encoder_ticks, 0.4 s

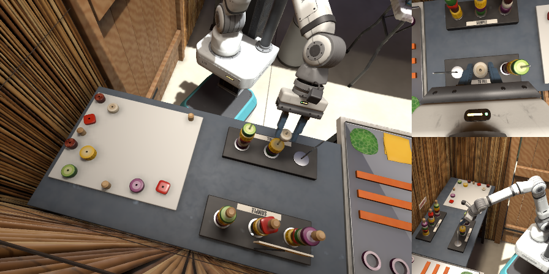R joints -53 18 94 -24 42 -136, 482 458 146, 49 20 -85, 39 -92 1, 35. Torso joints 348. Camera 857 415 665, -39 -22 -89, -60 80 6
1446,2254,3115,1777,2528,500,35,348

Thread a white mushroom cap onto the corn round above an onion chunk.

1446,2279,3166,1737,2460,552,48,348
